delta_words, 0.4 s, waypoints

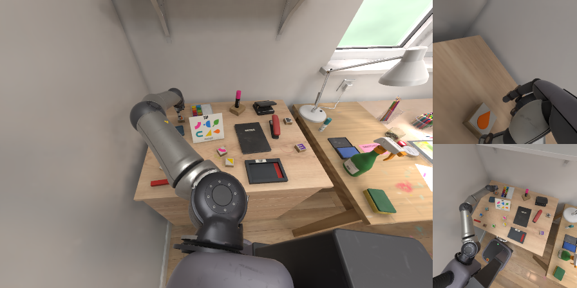R -212 551 663, 0 100 0, -12 0 99, 40, tips 12 3 104, 12 75 106, 5 36 63, -8 34 55. Base. Head -83 52. Camera 1409, 0 79 62, 100 0 0

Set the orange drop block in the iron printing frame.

R left 1 down 6 near 1 close 3t500502500i500496499m500500500r500500500 B500500500
